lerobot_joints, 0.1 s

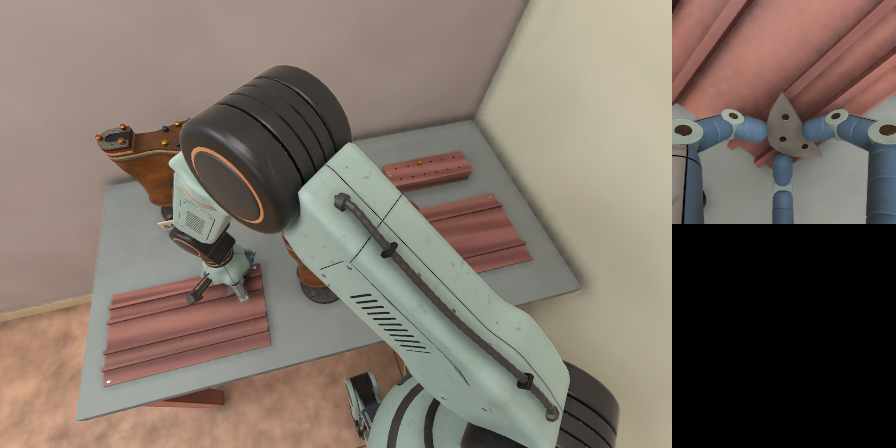R joints -42 47 99 -11 29 36, 354 352 16, 0 0 -100, 96 27 0, 32, tips 0 -24 132, 22 13 133, -20 10 132. Torso joints 270. Base. Head -14 60. Camera 38 194 746, 49 -12 -86, -24 -97 0
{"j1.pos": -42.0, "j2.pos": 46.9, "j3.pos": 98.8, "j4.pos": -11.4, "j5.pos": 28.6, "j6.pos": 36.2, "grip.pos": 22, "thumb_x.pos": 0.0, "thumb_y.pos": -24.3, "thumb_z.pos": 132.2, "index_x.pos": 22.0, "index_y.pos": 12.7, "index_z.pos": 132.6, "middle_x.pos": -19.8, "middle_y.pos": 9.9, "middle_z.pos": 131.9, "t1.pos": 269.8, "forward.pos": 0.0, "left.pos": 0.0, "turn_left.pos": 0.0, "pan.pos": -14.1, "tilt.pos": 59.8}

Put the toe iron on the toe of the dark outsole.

{"j1.pos": -42.2, "j2.pos": 44.1, "j3.pos": 99.6, "j4.pos": -10.8, "j5.pos": 30.5, "j6.pos": 35.2, "grip.pos": 12, "thumb_x.pos": 0.0, "thumb_y.pos": -19.7, "thumb_z.pos": 129.4, "index_x.pos": 14.5, "index_y.pos": 7.7, "index_z.pos": 128.0, "middle_x.pos": -12.3, "middle_y.pos": 8.4, "middle_z.pos": 128.5, "t1.pos": 269.8, "forward.pos": -0.1, "left.pos": 0.0, "turn_left.pos": 0.0, "pan.pos": -14.1, "tilt.pos": 59.8}
